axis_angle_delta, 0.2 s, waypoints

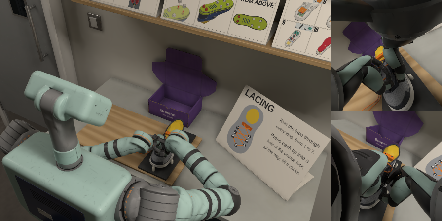R 467 -30 85, -16 38 -91, 98 -1 -18, 5, tips 15 27 91, 15 52 92, 5 37 63. L 468 -5 90, 17 -13 -98, -97 -17 -15, 0, tips 16 -32 90, 17 -44 92, 6 -38 52. Base. Camera -366 -492 1150, 66 37 -65, 49 -87 0

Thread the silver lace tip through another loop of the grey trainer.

right position: 0.0 0.1 0.0; rotation: 0.98 -0.18 0.00 0.7; gripper: 0.5; thumb: 0.0 0.0 0.0; index: 0.0 0.0 0.0; middle: 0.0 0.0 -0.1
left position: 0.0 -0.3 0.0; rotation: -0.78 -0.41 -0.47 1.1; thumb: 0.1 -0.5 -0.3; index: 0.0 0.4 -0.2; middle: 0.0 0.0 0.0
base: 0.0 0.0 0.0
